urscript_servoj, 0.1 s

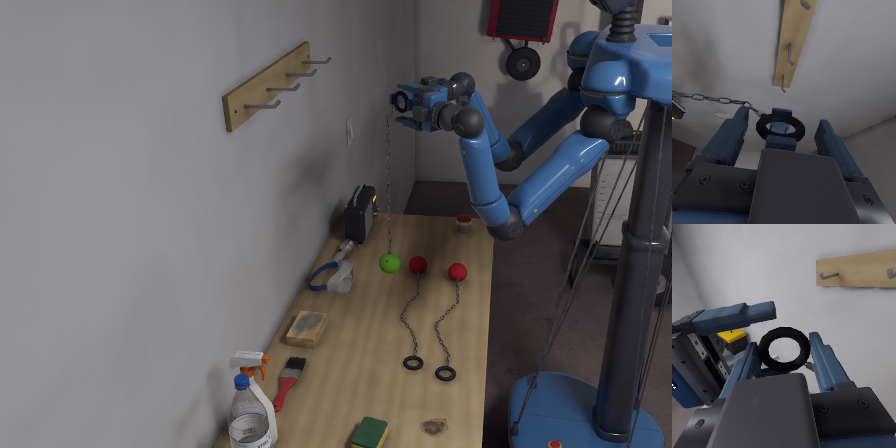R joints -42 55 96 9 -61 -7, 598 297 721, 64 77 0, 77 -64 5, 59. L joints 34 46 119 72 -82 73, 595 312 722, 80 -59 5, -6 0 100, 80. Torso joints 830. Camera 344 1923 1180, 24 -86 -44, -97 -24 -6
servoj([-0.7390, 0.9541, 1.6698, 0.1532, -1.0595, -0.1242]) # right
rq_move(96) # right
servoj([0.5975, 0.7942, 2.0762, 1.2557, -1.4345, 1.2806]) # left
rq_move(37) # left
set_torso([0.830])

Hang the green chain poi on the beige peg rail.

servoj([-0.7344, 0.9555, 1.6723, 0.1438, -1.0544, -0.1033]) # right
rq_move(123) # right
servoj([0.6150, 0.7899, 2.0863, 1.2724, -1.4407, 1.2851]) # left
